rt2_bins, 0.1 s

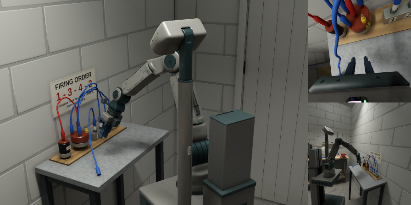R 498 234 112, 20 40 -89, 44 -85 -29, 25. Base. Camera -1043 820 850, 82 -47 -33, -50 -87 -2

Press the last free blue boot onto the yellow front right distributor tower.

0 109 138 125 123 147 120 198 128 128 128
